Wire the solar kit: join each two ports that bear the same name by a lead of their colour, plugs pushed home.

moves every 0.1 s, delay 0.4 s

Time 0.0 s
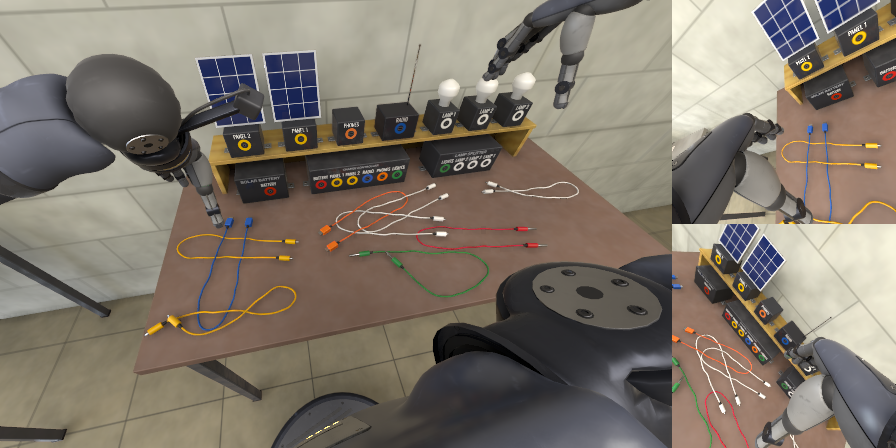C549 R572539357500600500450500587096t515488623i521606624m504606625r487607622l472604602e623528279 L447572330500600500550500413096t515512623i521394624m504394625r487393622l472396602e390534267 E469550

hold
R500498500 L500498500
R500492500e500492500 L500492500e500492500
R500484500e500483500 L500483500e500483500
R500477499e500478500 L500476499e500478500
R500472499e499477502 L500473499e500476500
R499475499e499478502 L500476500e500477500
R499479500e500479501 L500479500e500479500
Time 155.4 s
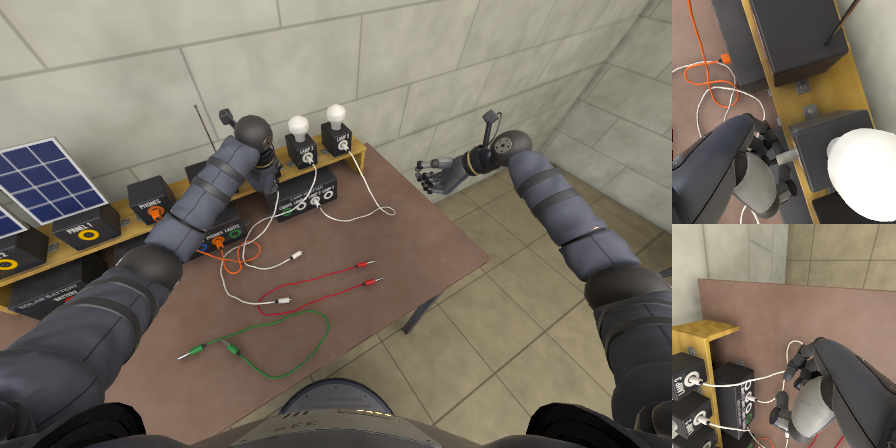C552 R552615385406525522531591527007t517531606i518563608m507544574r490540566l479539560e607590288 L457623392534566567559429539004t518465605i518437608m506455563r490457556l478459551e420597303 E500553

R490499495498485500500 L502485476497512505500t500504501i500498499m500500501r500500501l500500501e486497496
R488499494498483500500 L506494475497515507500t500505502m500501505r500500503
R489499494498483500500 L508500476497516508500m500502507r500501503l501502505
R489501494498482500500 L510505477497516509500t500503501m500502508r500502507l500501503
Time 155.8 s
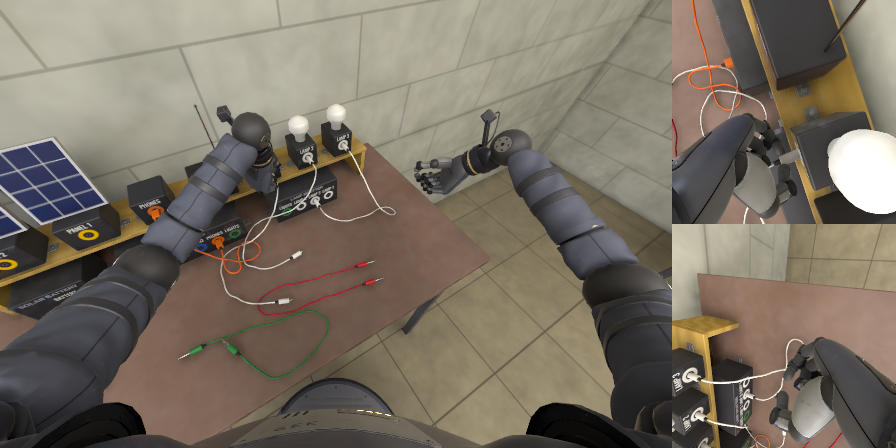C552 R550615383405525515529592528007t517531606i518563608m507544574r490540566l479539560e605589291 L456618389535567565562431537004t518465604i518437608m506455563r490457556l478459551e417596303 E500553

R488500494498482500500 L510506477498516509500m500500506l501502504
R488500494498482499500 L510506478499517508500r500500503l501502503
R489499494498483499500 L510506478499517508500m500500502r500500502l501501503
R490499495498484499500 L510506478499516509500r500500502
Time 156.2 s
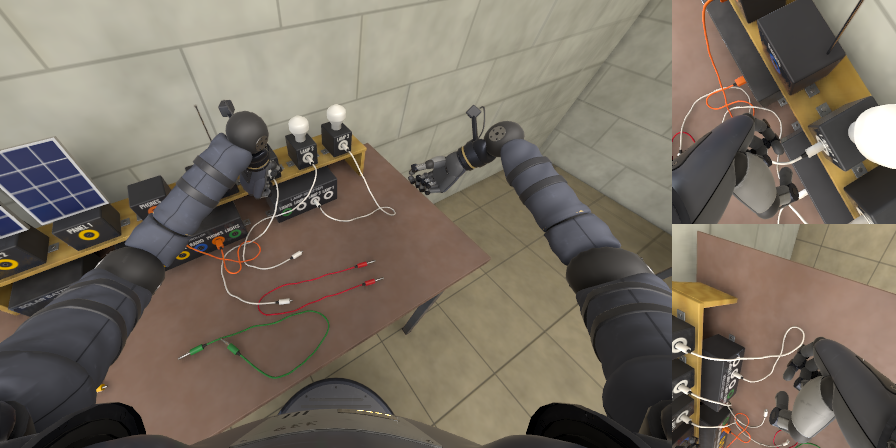C552 R546615381403525494522592531007t517531606i518563608m507544574r490540566l479539560e601588296 L459616379541572556574438526009t518470606i518435607m506456567r490458559l478459553e414596301 E500553

R491499495498486499500 L510506478500516509500m500500501
R493500496499490499500 L509507479501516508500l500499501e491499496
R495500497499494499500 L508509481501516508500e490498496
R498499499499497500500 L506511483501517508500l500500501
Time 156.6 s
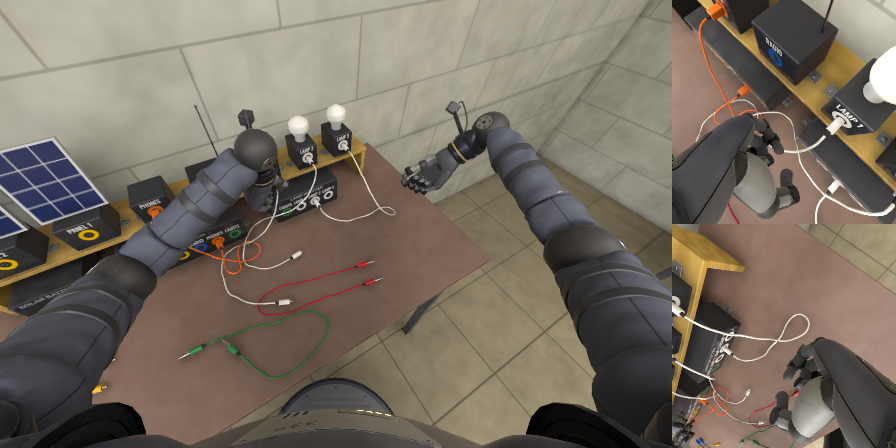C552 R541615377410525465513594533007t517531606i518563608m507544574r490540566l479539560e590582306 L463620367543580542587451505010t518471606i518434607m506457574r490459565l479462558e410598298 E500553

R499500500500499500500 L504513485502517509500
L501517489503516508500
L498519492503516508500
L496521493504516508500
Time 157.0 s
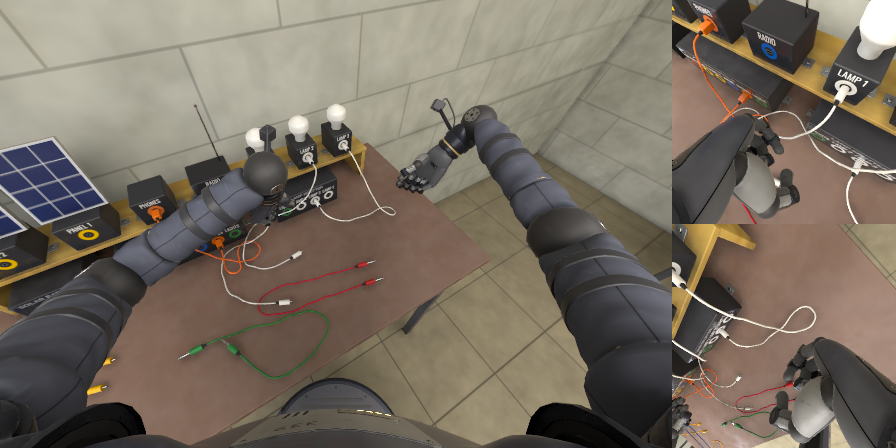C552 R539615375415525453510594533007t517531606i518563608m507544574r490540566l479539560e587580309 L467623359542584535591461485011t518471606i518434607m506457574r490459566l478461559e407597297 E500553

L495523493504517507500
L496523493505516507500
L498522491506516507500e486498489
L501522489506516506500
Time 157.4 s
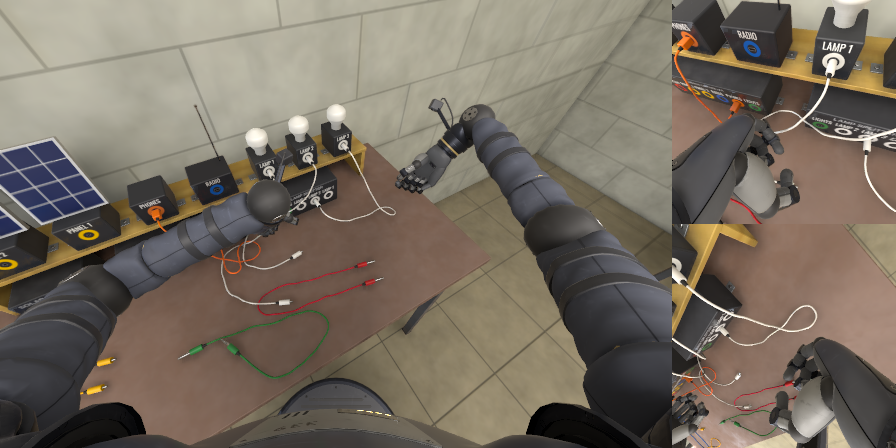C552 R538615375416525452510594533007t517531606i518563608m507544574r490540566l479539560e586580309 L467631354538588527588475459011t518471606i518434607m506456574r490460566l478461560e401598292 E500553

L502521488505516506500
L503521488505515505500
L502521490505513504500
L501520494504509503500
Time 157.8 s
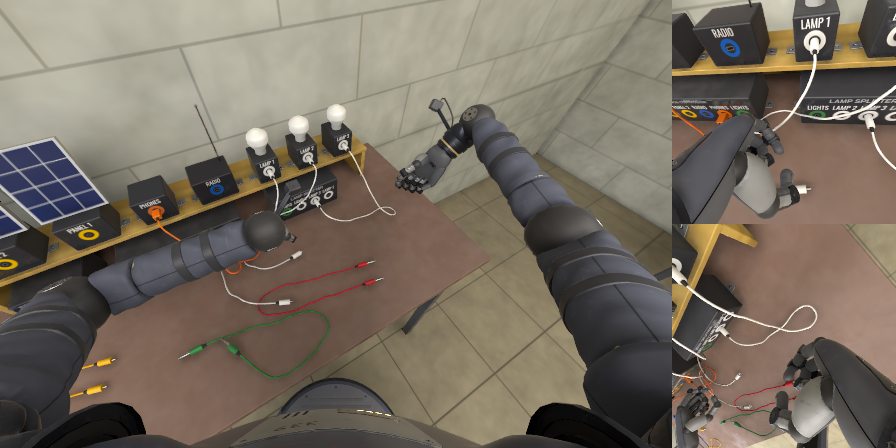C552 R538615375416525452510594533007t517531606i518563608m507544574r490540566l479539560e586580309 L465641350535590525577488437011t518471606i518434607m506456574r490460566l478461560e395597287 E500553

L500518498503505502500
L500511500
L501503500500501500500
hold
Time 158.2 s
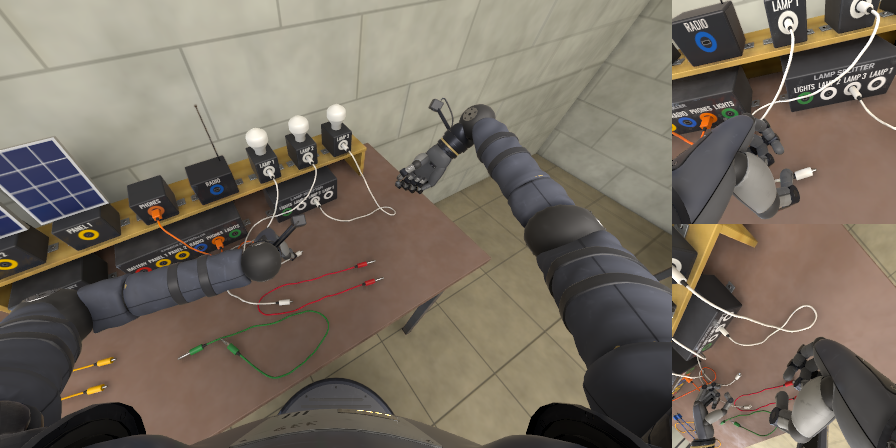C552 R538615375416525452510594533007t517531606i518563608m507544574r490540566l479539560e586580309 L466650346533591525562498422011t518471606i518434607m506456574r490460566l478461560e392599283 E500553

hold
L502505501
L504511504e505502503
L506515505500500499500e508504504
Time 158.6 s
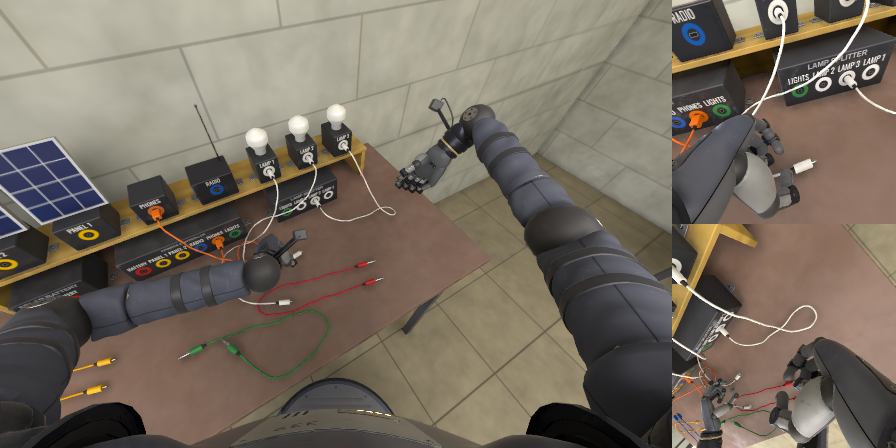C552 R538615375416525453510594533007t517531606i518563608m507544574r490540566l479539560e586580309 L467654345533591525560500420011t518471606i518434607m506456574r490460566l478461560e392599282 E500553

L507515506
L506513503
L502509502
L501506501
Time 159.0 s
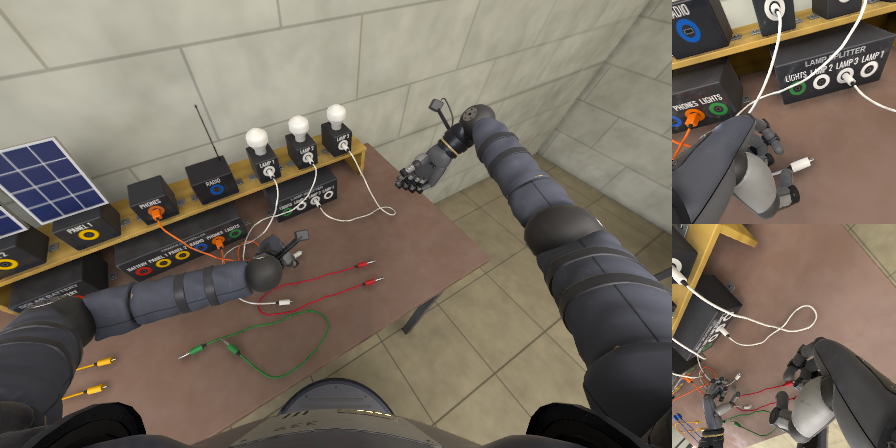C552 R538615375416525453510594533007t517531606i518563608m507544574r490540566l479539560e586580309 L468657347534591525560500420011t518471606i518434607m506456574r490460566l478461560e394601283 E500553

L501504500
hold
hold
Lt500496501i500503501
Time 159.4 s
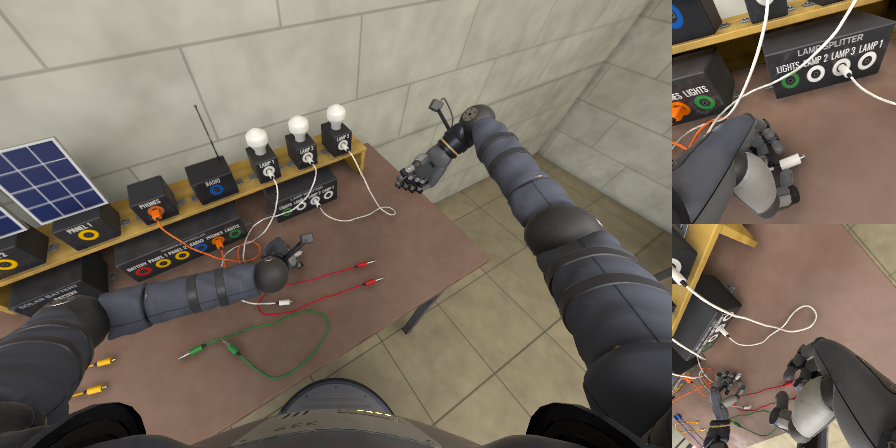C552 R538615375416525452510594533007t517531606i518562608m507544574r490540566l479539560e586580309 L470662348534591525560500420011t518471606i518434607m506456574r490460566l478461560e396603283 E500553

Li500504501
Lt500496500i501505500
Li501505500
Li501505500
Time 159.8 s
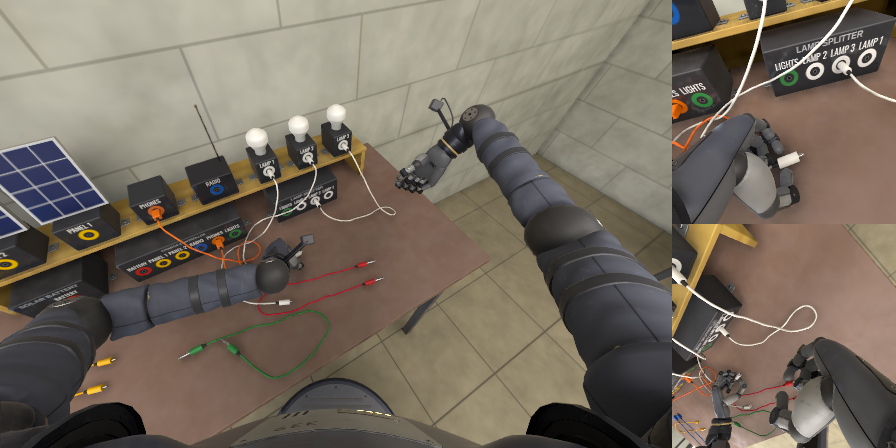C552 R538615375416525453510594533007t517531606i518563608m507544574r490540566l479539560e586580309 L470663348534591525560500420010t518471606i518435607m506456574r490460566l478461560e397603283 E500553

Lt499498500i500505500
Lt500499499i500503498
Lt501490494i502510493m500500497r500500498l501499498
Lt502483489i503516489r500500497
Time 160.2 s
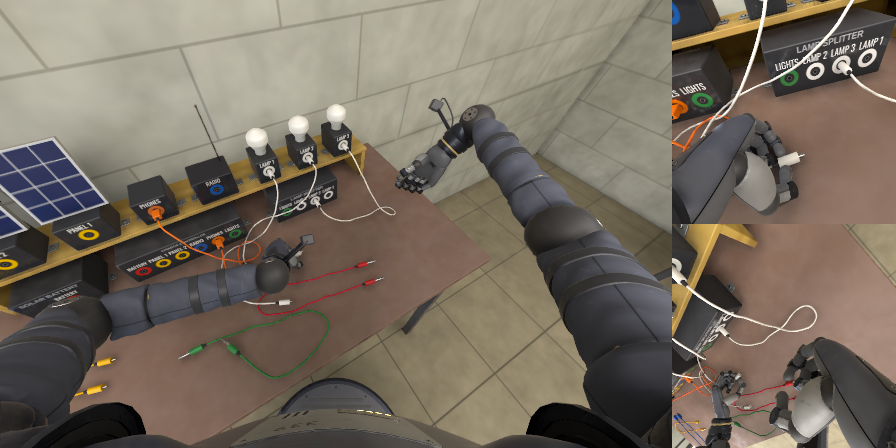C552 R538615375416525453510594533007t517531606i518563608m507544574r490540566l479539560e586580309 L470663348534591525560500420003t518467606i519441608m506456574r490460566l478461560e396603283 E500553

Lt501488493i502511493m500500497r500500497l501499497
Lt501491496i501509496m500500497r500500497
Lm500500497r500500497l500500498
Lm500500497r500500497l500500498
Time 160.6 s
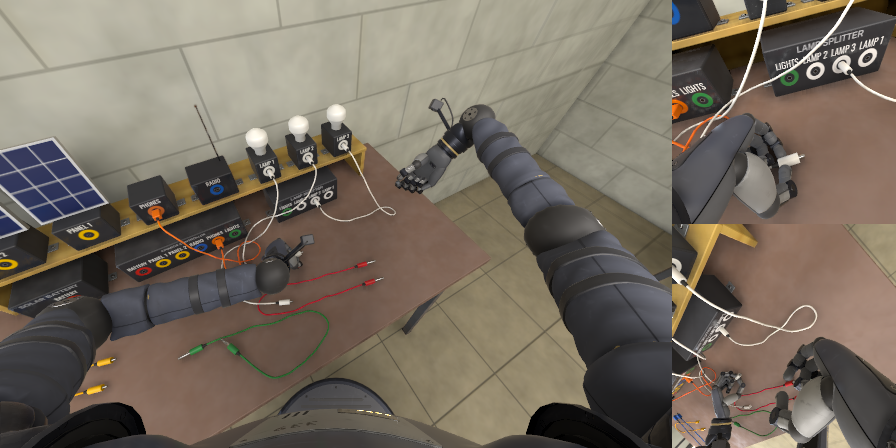C552 R538615375416525452510594533007t517531606i518563608m507544574r490540566l479539560e586580309 L470663348534591525560500420001t518465605i519443607m506456572r490459564l479460558e396603283 E500553

Lm500500497r500500497l500500498
hold
L500499500m500500497r500499497l500499498
L500491500500499500500
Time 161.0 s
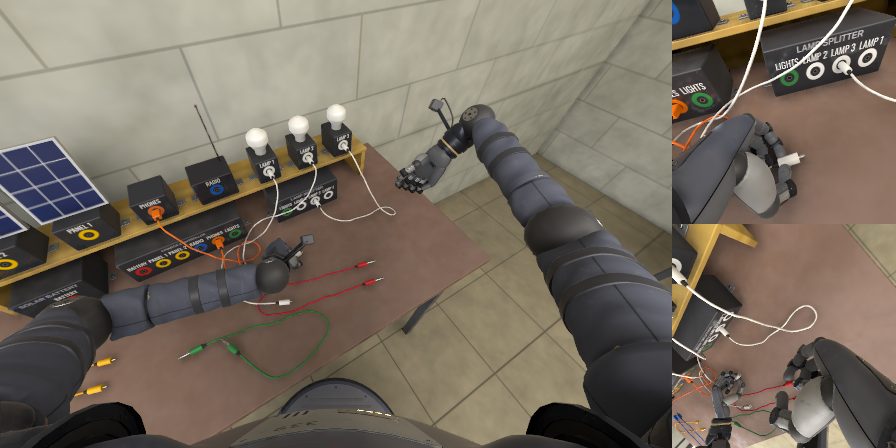C552 R538615375416525453510594533007t517531606i518563608m507544574r490540566l479539560e586580309 L470663348534591525560500420001t518465606i519443607m507456568r490460561l479460555e397603283 E500553

L500481501500497500500
L502470503499493499500m500499498r500499499l500499498e502494509
L504461506498489498500e507494515
L505458509497485497500t501490495r500499499e513496518
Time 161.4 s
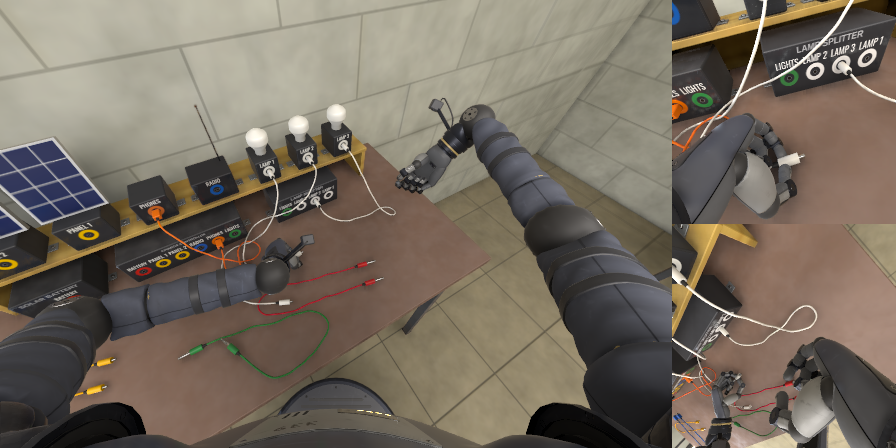C552 R538615375416525452510594533007t517531606i518563608m507544574r490540566l479539560e586580309 L470661348534591525560500420001t518465606i519443607m507456565r490459558l478459553e396603283 E500553

L506459510497483497500t502488494i502511494r500499499e519498519
L506460511497482497500t502485492i502513492e523497520
L506460511497482497500t502483490i501515490e524496521
L506461511497482496500t504481488i500517489e525495521
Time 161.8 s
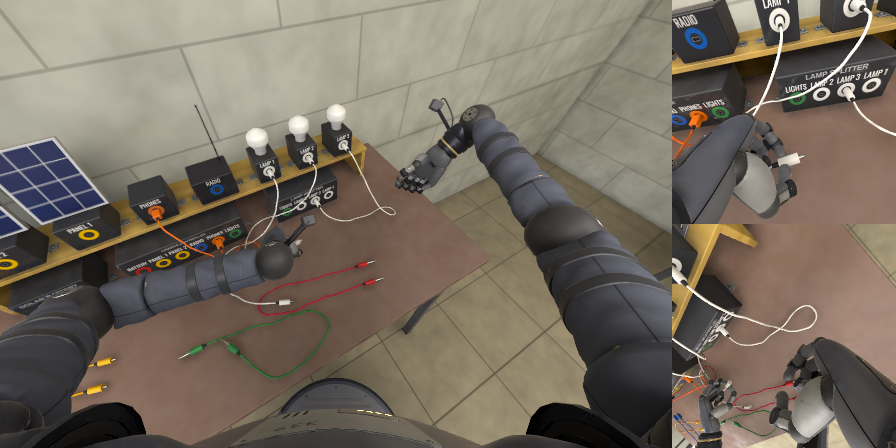C552 R538615375416525452510594533007t517531606i518563608m507544574r490540566l479539560e586580309 L471646351532590528572496430001t518465606i519443607m507455563r490458556l478458551e399600288 E500553

L506462511498482496500t503484490i501515491
L506465511498482496500t503485491i502514492e521481526
L506471511498483496500t502489494i502510494m500499499r499499499l500500499e510457535
L505484512499482497500t502490495i501509495e507455531
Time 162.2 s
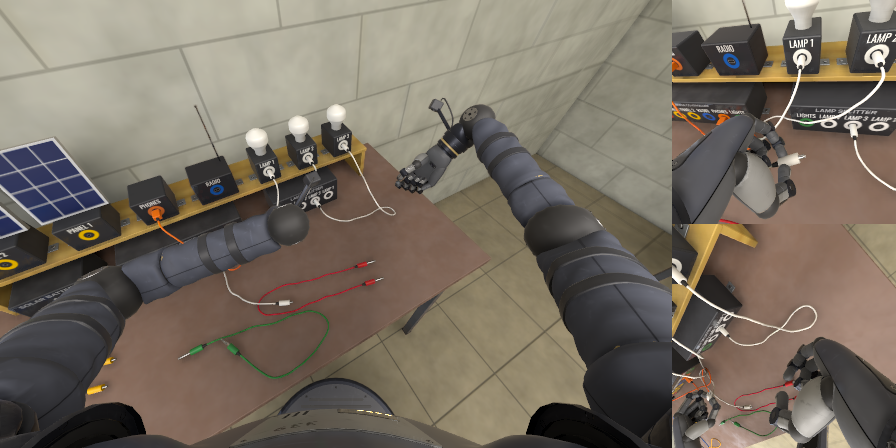C552 R538615375416525453510594533007t517531606i518563608m507544574r490540566l479539560e586580309 L473629355529590533587489452000t517465606i519443607m507455563r490457556l478458551e409599297 E500553

L504498511499482497500e512472520
L505514510499482496500t502491495l501500501e516495508
L506525511500482495500i501508496e519510501
L506534511500482495500e521518497
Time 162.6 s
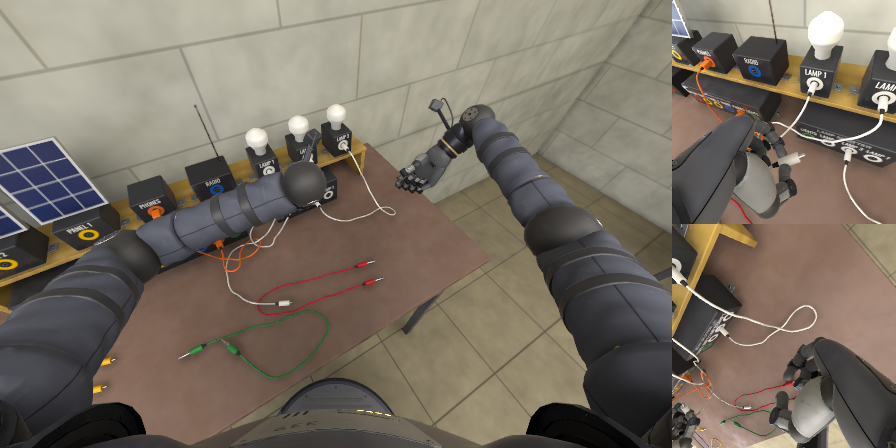C552 R538615375416525453510594533007t517531606i518563608m507544574r490540566l479539560e586580309 L476617360525589538596483477001t518465606i520443607m507454562r490457555l478458550e415586309 E500553

L505538511500483496500t502490495i501509495m500501501e522518496
L505540511501483496500t502488493i501512493e522517496
L506539511501482495500t502485492i502513492e526520493
L506538511501482495500t502483491i502515491e532527487
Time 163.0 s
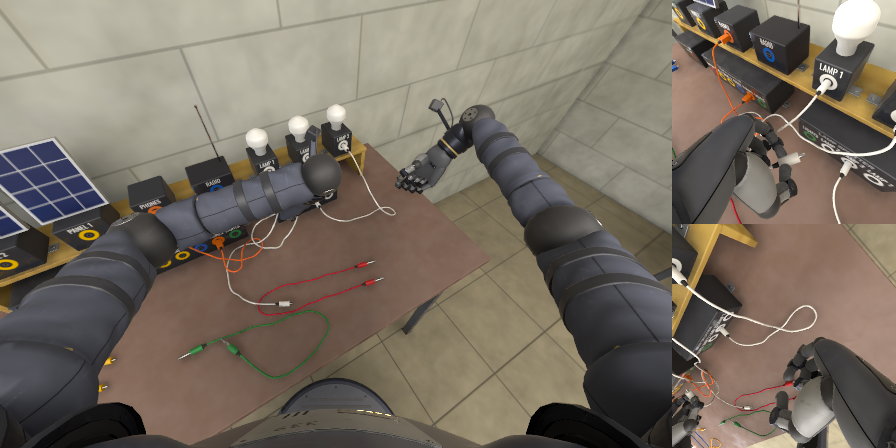C552 R538615375416525453510594533007t517531606i518562608m507544574r490540566l479539560e586580309 L478627365519588543597477504001t518465606i520443608m507454562r489456555l478458551e424587311 E500553

L505537512502483496500t502482489i503516489e537529483
L502534513502484497500t502480488i504518488e536522485
L499527515502487497500e532512490
L495515515501491498500e521502497
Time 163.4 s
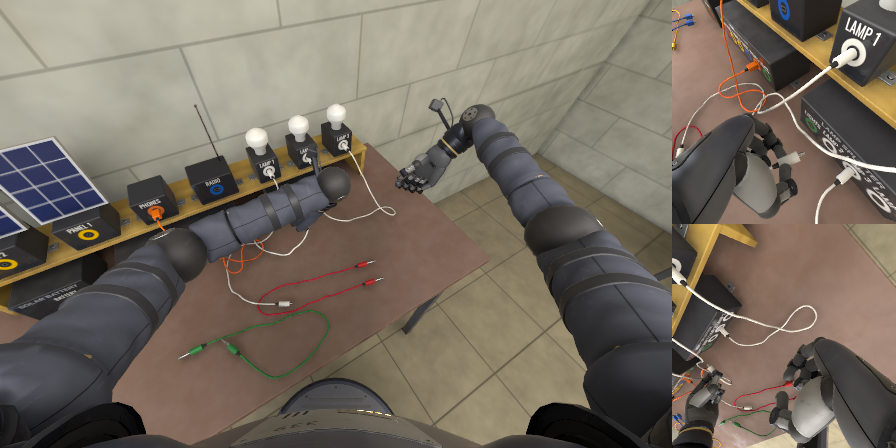C552 R538615375416525453510594533007t517531606i518563608m507544574r490540566l479539560e586580309 L480644371513587548591470529000t519465606i519443607m507455563r489456555l478458551e435596307 E500553

L493505513
L494499509501499500500t503482489i504517489
Lt502486492i503513492m500499499
Lt502491495i502509495m500499498l500500499
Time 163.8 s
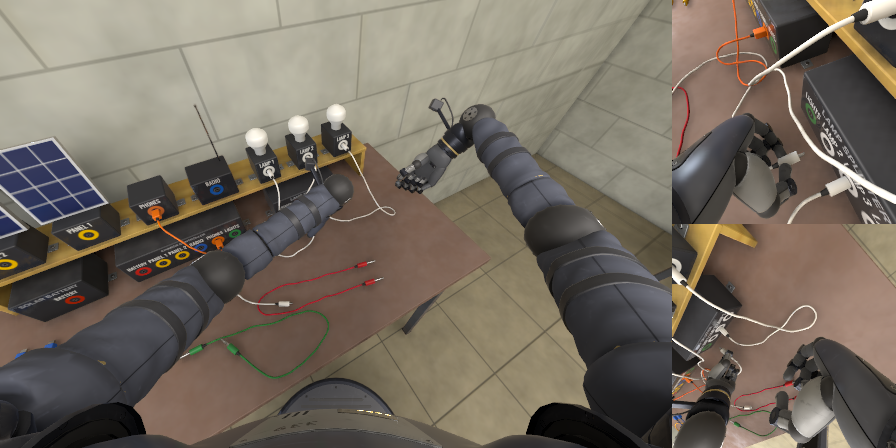C552 R538615375416525453510594533007t517531606i518562608m507544574r490540566l479539560e586580309 L480655376507586551583466545000t518464606i519443607m507455563r489456555l478458551e447602303 E500553

Lt501492496i502508496m500500499
L500500500
L499500502498502498500m500500501l500500501
L498499505495504497500
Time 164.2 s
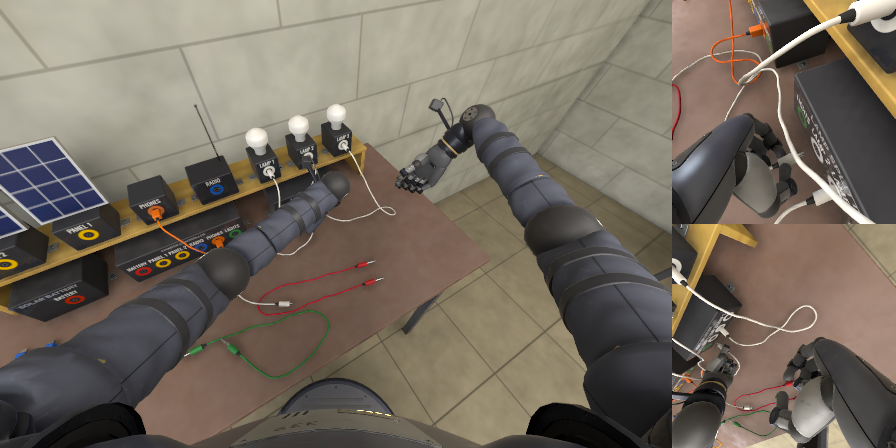C552 R538615375416525453510594533007t517531606i518563608m507544574r490540566l479539560e586580309 L478655379506585552582466546001t519465606i519443607m507455562r489456555l478458551e449601304 E500553

L496499506495504497500
L497499505496503498500
L496499505
L497499506
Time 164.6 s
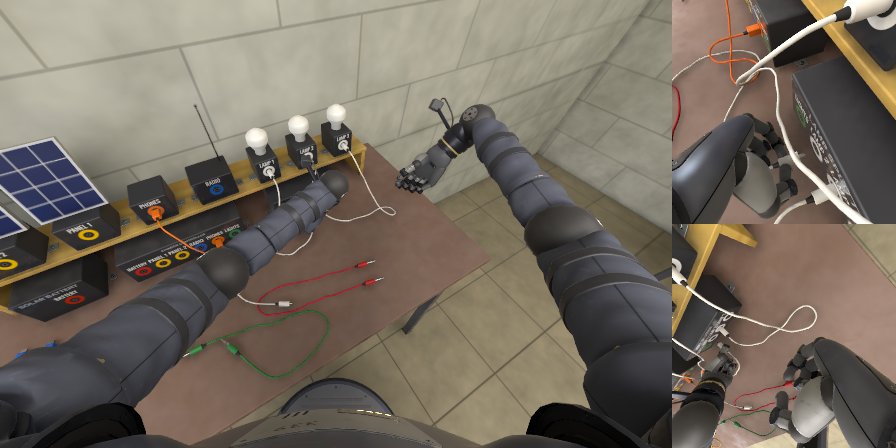C552 R538615375416525453510594533007t517531606i518562608m507544574r490540566l479539560e586580309 L478655380509587549582466545001t519465606i520443608m507455562r489456555l477458550e449600305 E500553

L497500506
L497499507e501491506
L497498509t500489495i501512494l501500500e500489507
L496498511t501487493i501514492r500500501e501489507
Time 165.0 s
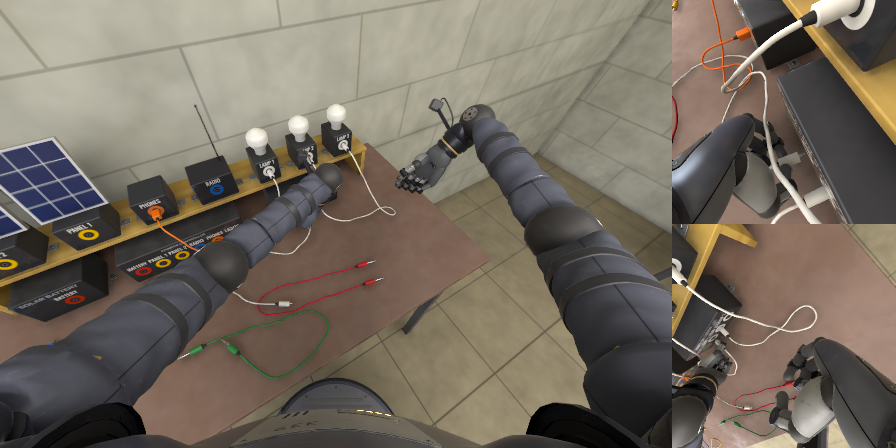C552 R538615375416525453510594533007t517531606i518563608m507544574r490540566l479539560e586580309 L477655382512588545583466544001t519465606i520443608m507455562r489456555l477458551e449598306 E500553

R500501501 L497499510t501485492i502516490e502490506
L498498510t502483490i502518488e503490506
L498498511t502482490i502520487e504490506
L498498512t503480488i504521485e504490506
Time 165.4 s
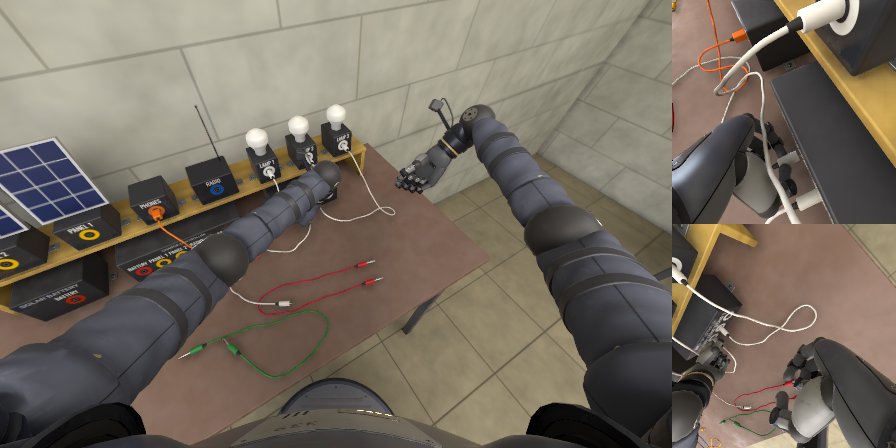C552 R538615375416525453510594533007t517531606i518563608m507544574r490540566l479539560e586580309 L476655385512588545583466544001t518464605i520443608m507455562r489456555l478458551e449595309 E500553

L498498512
hold
hold
L500499504500500500500
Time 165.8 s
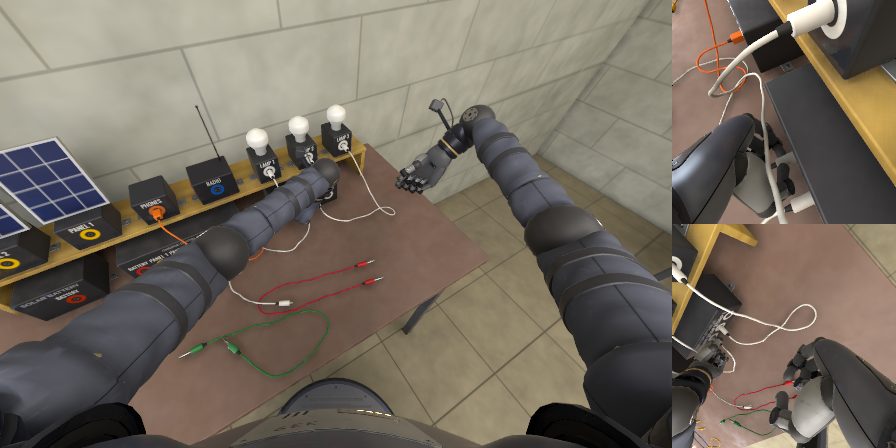C552 R539615375416525453510594533007t517531606i518563608m507544574r490540566l479539560e586580310 L475655387512589545583466545000t516463605i519442608m507455562r489456556l478458551e450593311 E500553

L501500498
L502500497
hold
L500499505
L499498510i505521486e507486508
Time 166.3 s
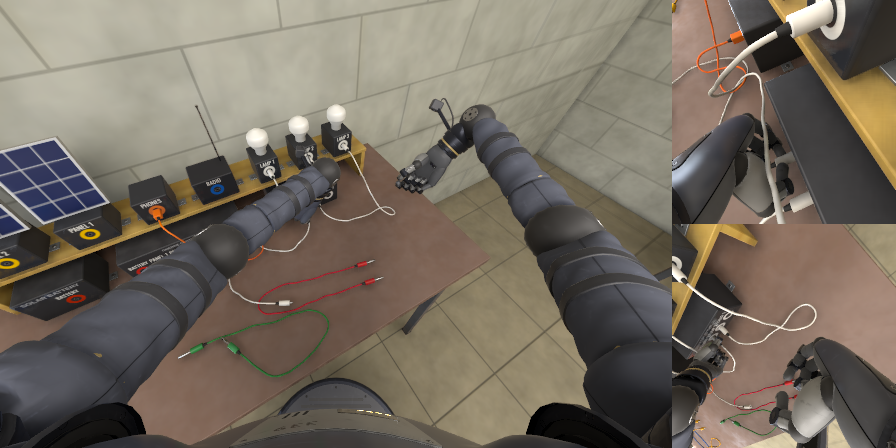C552 R539615375416525453510594533007t517531606i518563608m507544574r490540566l479539560e586580310 L475655386512588545582466545000t516463605i518442608m507455562r489456556l478458551e450592311 E500553

L499499506t502486492i503516490m500501503r500501501l500501501
L500500501t502497499i501505497m500501506r500502505l501502505
Lt501505502i499497499m500502508r500502506l501501505
L500500501t501507503i499496500m500500506l501502507
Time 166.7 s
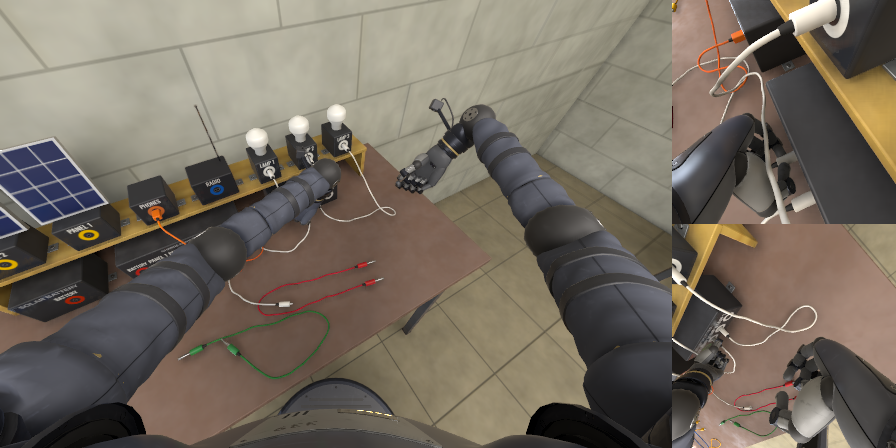C552 R539615375416525453510594533007t517531606i518563608m507544574r490540566l479539560e586580309 L476655386512589544582466546000t517463605i518442608m507455562r489456556l478458551e450591311 E500553

Lt500506502i499496500m500499504
Lt500503500m500500502r500500502
L501499498t500500499m500500502r500500502
L505496491i500501500r500500502
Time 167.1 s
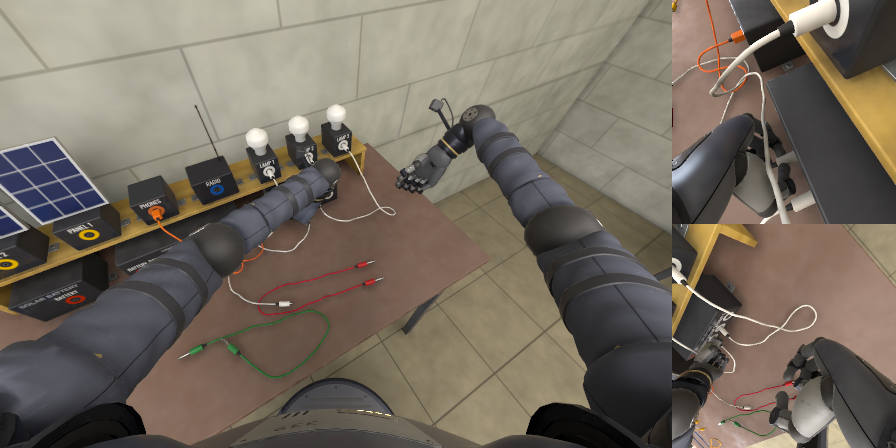C552 R539615375416525453510594533007t517531606i518563608m507544574r490540566l479539560e586580309 L476655385512588545582466545002t517465606i518439607m507457570r490459561l478460555e448592310 E500553

L509491482500502500500m500500502r500500502
L515482472500504501500
L519475466499507502500t500503500i500498500r500501501
L517466471499512503500i500497500
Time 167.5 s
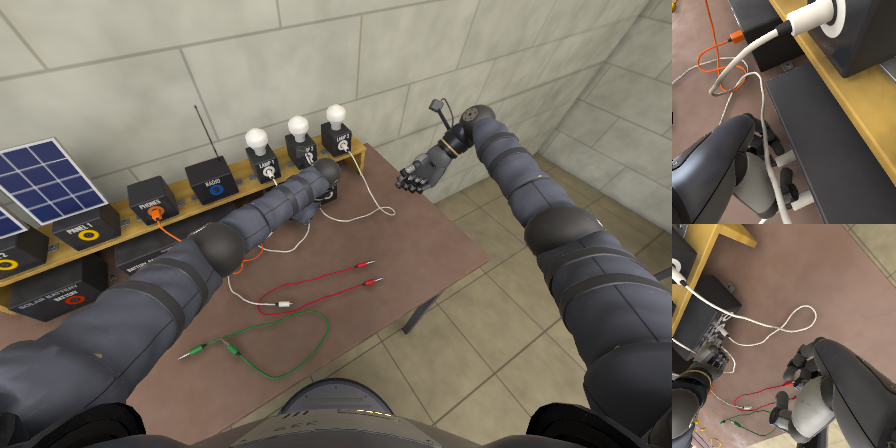C552 R539615375416525452510594533007t517531606i518563608m507544574r490540566l479539560e586580309 L476655385512589545583466545008t517469607i518436608m507456573r490459564l478461559e447592310 E500553

L512459480499516503500
L507456488500519504500e484487508
L504457493500520504500e482477513
L504460494500519504500e481469516
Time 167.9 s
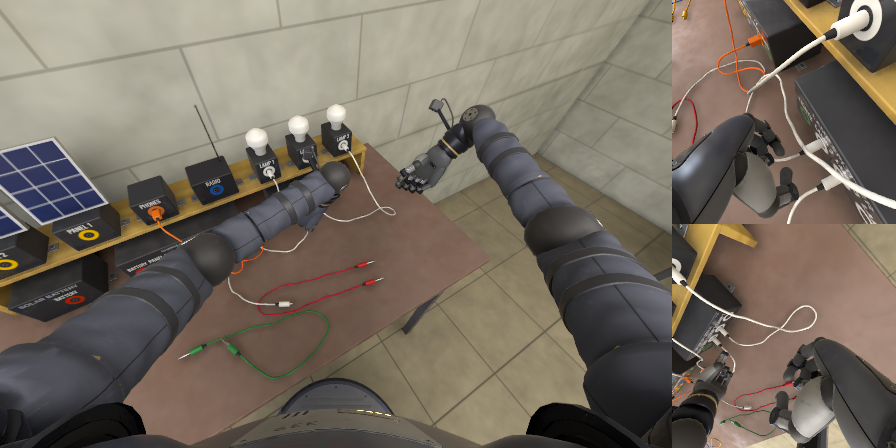C552 R539615375416525452510594533007t517531606i518562608m507544574r490540566l479539560e586580309 L483646373514589544587468538009t518470607i518436608m507456574r490459566l479461559e441596308 E500553

L507464491500519504500e483468515
L511473485500519504500e487473511
L515480480501519503500e491480507
L519488474501519503500e496488504
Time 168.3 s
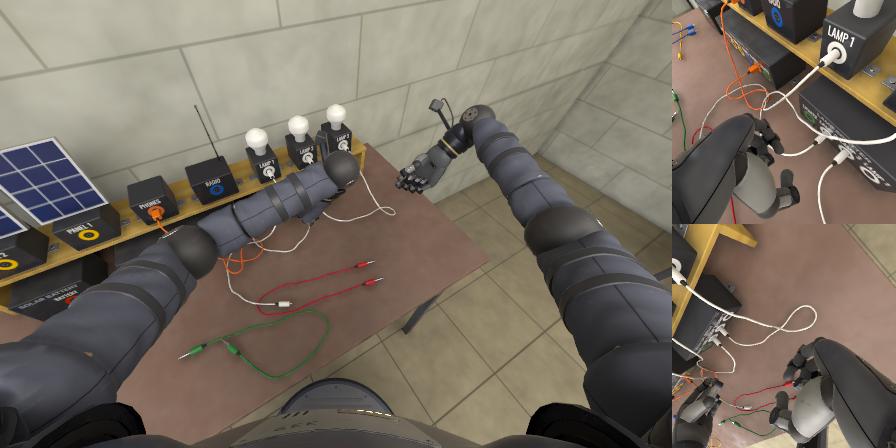C552 R539615375416525452510594533007t517531606i518563608m507544574r490540566l479539560e586580309 L486627368521590539595473512011t518472607i518434608m507456574r490460566l479461559e433587312 E500553

L522495470501520503500e501495502
L524498468502520503500e506497502
L525499467502519503500e508498502
L525500466502519503500
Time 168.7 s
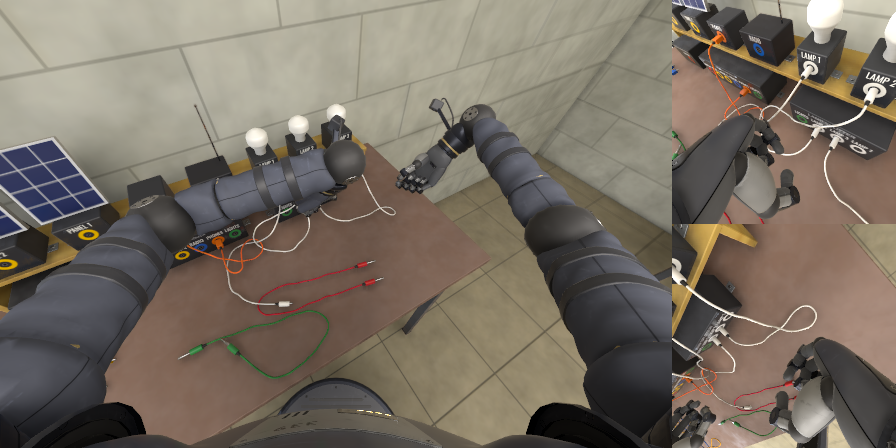C552 R539615375416525452510594533007t517531606i518563608m507544574r490540566l479539560e586580309 L490617362525590535597478488011t518472607i518434608m507456574r490460566l479461559e429579316 E500553

L525501466502519503500
L524504468502519503500
L521508472503519502500
L517515477503520502500e503501500
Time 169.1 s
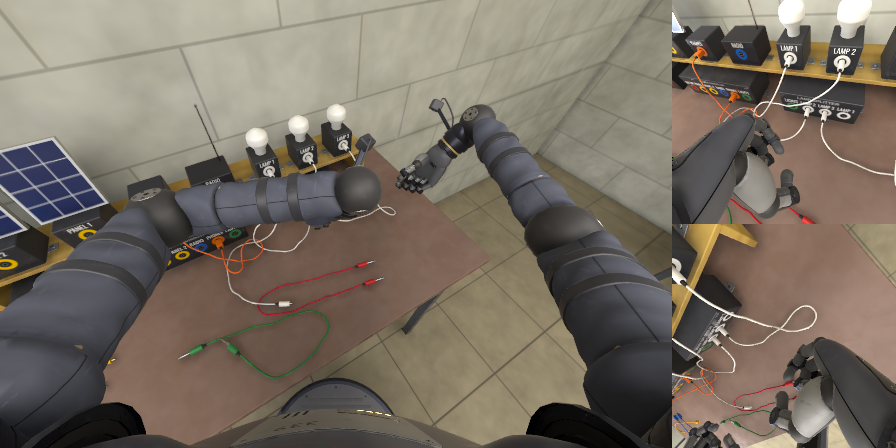C552 R539615375416525452510594533007t517531606i518563608m507544574r490540566l479539560e586580309 L502616346531591528589484457011t518472607i518434608m507456574r490460566l479461559e432578317 E500553

L512523482503520502500e498501499
L508531489503519502500e492504498
L505537493503519501500e489507496
L504541495503519501500e487508495
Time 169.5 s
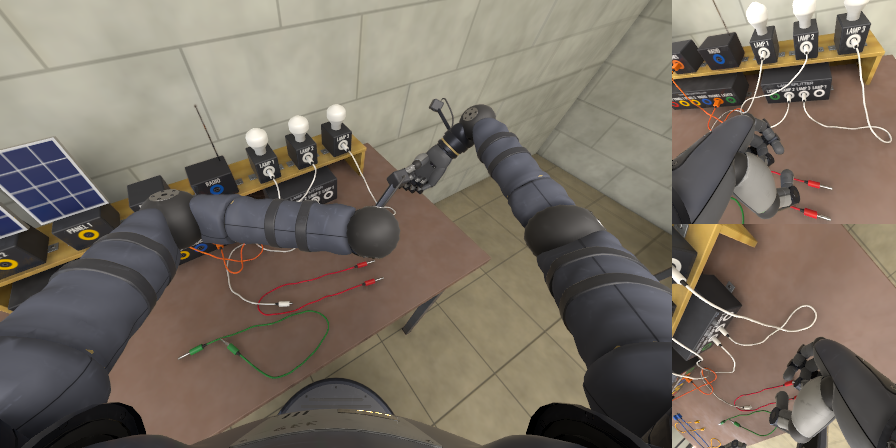C552 R538615375416525452510594533007t517531606i518563608m507544574r490540566l479539560e586580309 L511618333534591523573489432011t518472607i518434608m507456574r490460566l479461559e436579317 E500553

L503542496503519500500e487508494
L502541497504518500500e489509494
L501538497503515500500e492509495
L501530498502510500500e495509495
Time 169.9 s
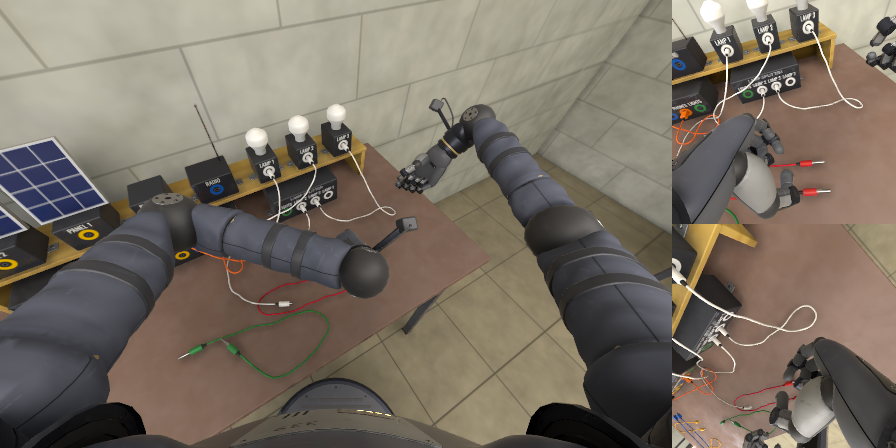C552 R539615375416525452510594533007t517531606i518563608m507544574r490540566l479539560e586580309 L515630328537591517554494416012t518472607i518434608m507456574r490460566l479461559e433580316 E500553

L501522499501506500500e498507496
L500512500
hold
hold
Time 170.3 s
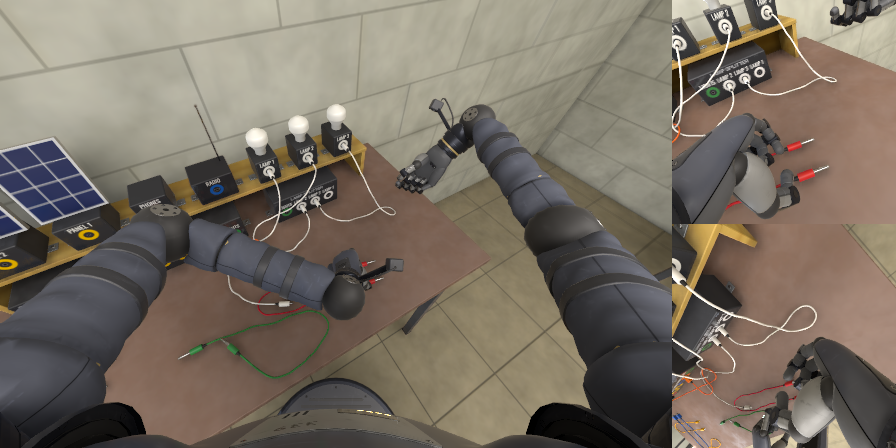C552 R539615375416525452510594533007t517531606i518563608m507544574r490540566l479539560e586580309 L516649326540591511528499404012t518472607i518434608m507456574r490460566l479461559e429585313 E500553

hold
L500500500
L500501500
L503505500500499500500
L506510501500497500500e506514493
L509514501500496499500e507522489
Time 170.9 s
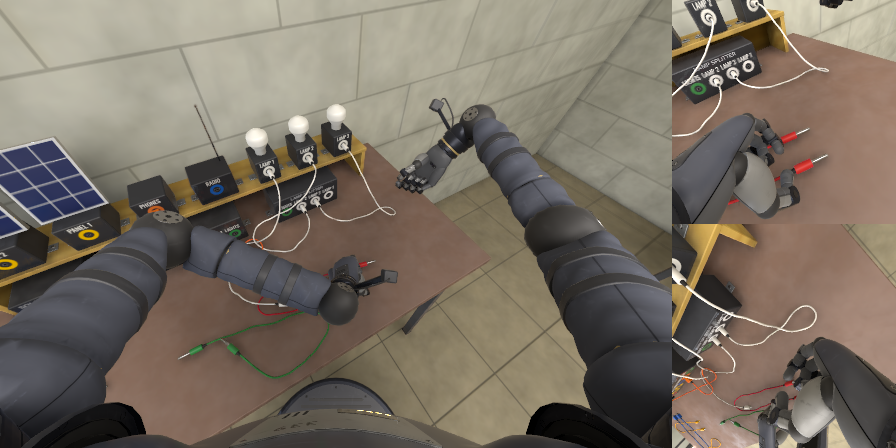C552 R539615375416525453510594533007t517531606i518563608m507544574r490540566l479539560e586580309 L516654326541591510525500403012t518472607i518434608m507456574r490460566l479461559e429586312 E500553

L509516501501496500500e509520490
L506514501
L503509501
L501506500
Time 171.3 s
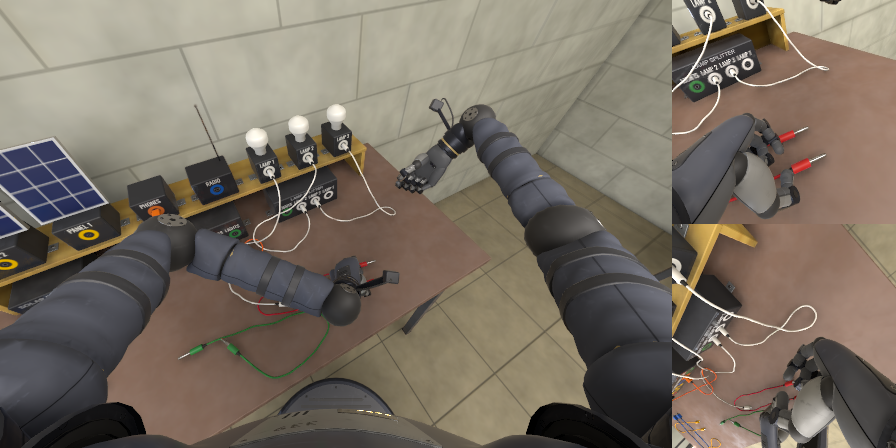C552 R539615375416525453510594533007t517531606i518563608m507544574r490540566l479539560e586580309 L518657326540591511528500404012t518472607i518434608m507456574r490460566l479461559e431592310 E500553

L501503500
L500502500
L500501500
hold
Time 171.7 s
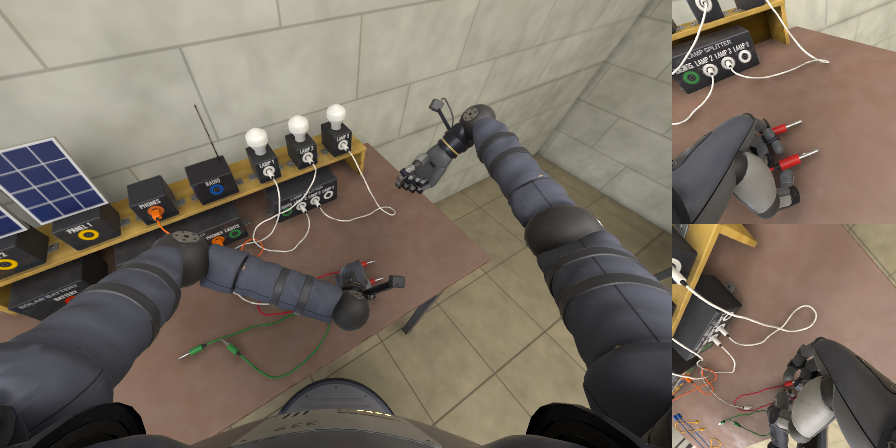C552 R538615375416525452510594533007t517531606i518563608m507544574r490540566l479539560e586580309 L520662327540591513530501405012t518472607i518434608m507456574r490460566l479461559e433595308 E500553

Lt500496500i500504500
Lt500495500i500505500
Li501505500
Li501505500
Li500505500
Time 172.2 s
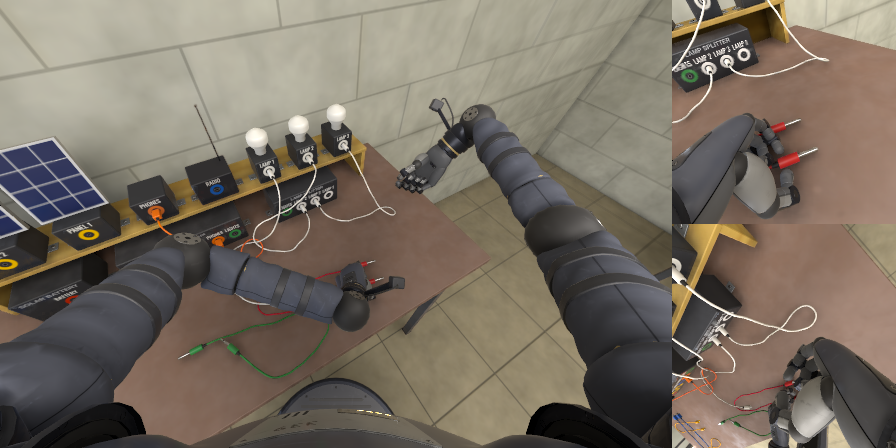C552 R539615375416525453510594533007t517531606i518563608m507544574r490540566l479539560e586580309 L521663327540591513530501405011t518472606i518434608m507456574r490460566l479461559e433595308 E500553

Lt499498500i500505500
Lt500498499i501503498
Lt501490494i502510493m500500497r500500498l500499498
L500501500t502482489i504516488r500500497l501500497
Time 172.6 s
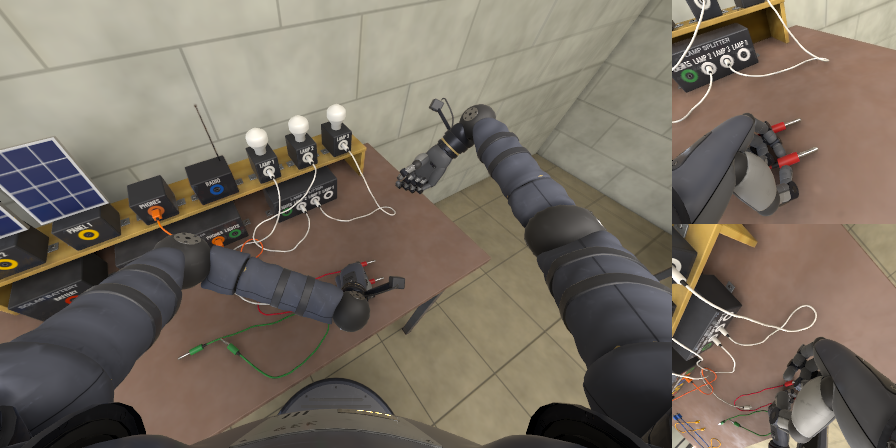C552 R539615375416525453510594533007t517531606i518563608m507544574r490540566l479539560e586580309 L521663327540591513530501405003t518467606i519441608m507456574r490460566l479461559e433595308 E500553

Lt502486492i503514492m500500497r500500497l501499497
Lt501491496i502509495m500500497r500500497l501499497
Lt500494497i501507497m500500497r500500497
Lm500500497r500500497l500500498
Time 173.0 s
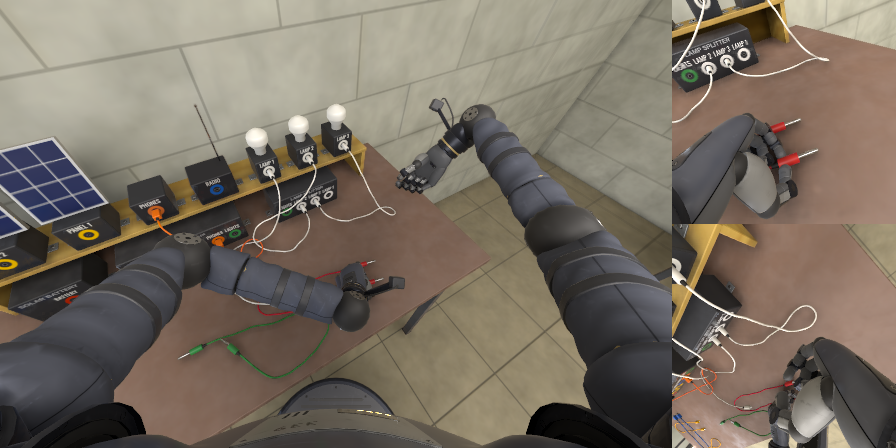C552 R539615375416525453510594533007t517531606i518563608m507544574r490540566l479539560e586580309 L521663327540591513530501405001t518465605i519443607m507456573r490460565l478461558e433595308 E500553

Li501507496m500500497r500499497l500500498
hold
Lm500500497r500499497l500499498
Le494512490
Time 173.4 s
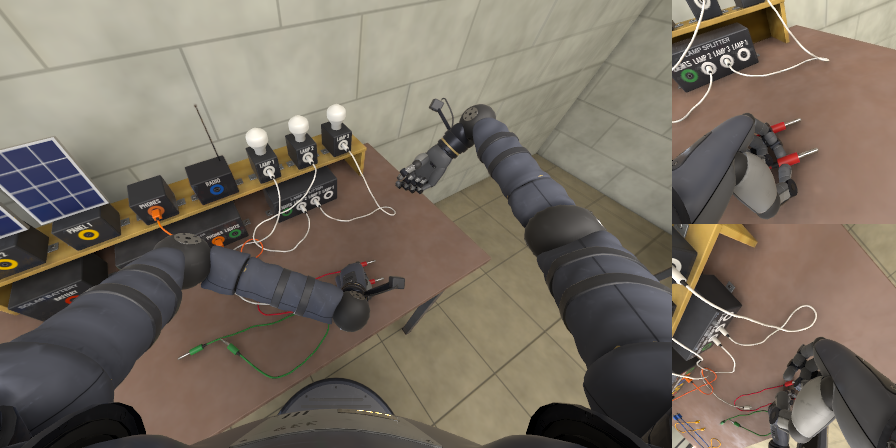C552 R539615375416525453510594533007t517531606i518563608m507544574r490540566l479539560e586580309 L521663327540591513530501405001t518465605i519443607m507456568r490460560l479460554e434595308 E500553

Lm500500497r500499498l500499498e490525479
Le489530473
Lt501492496i502508495m500499498r500499499e492529472
L500500500t501490495i502510494r500499499e494528470
L500500500500500499500t501491495e497527468
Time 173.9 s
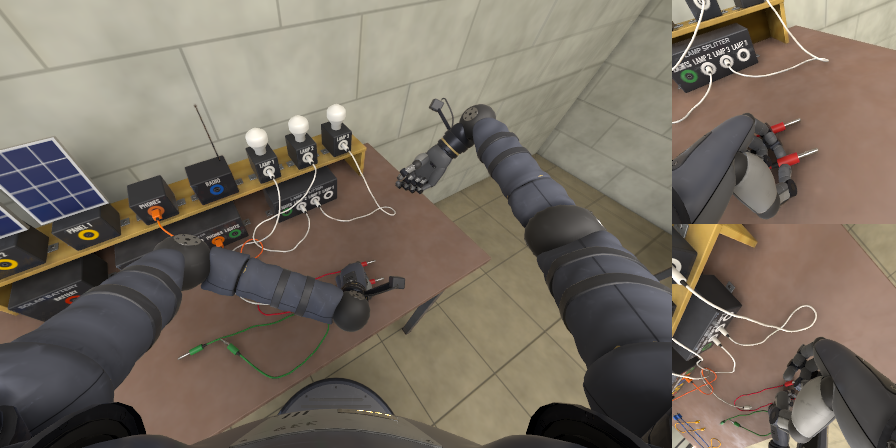C552 R539615375416525453510594533007t517531606i518563608m507544574r490540566l479539560e586580309 L521663327540591513530500405001t518465605i519443607m507456565r490459557l478459552e431601303 E500553

Lt500493496i501508496l500499500e499526467
Li501507496e502524467
Le505521469
Lt501492496i502509495
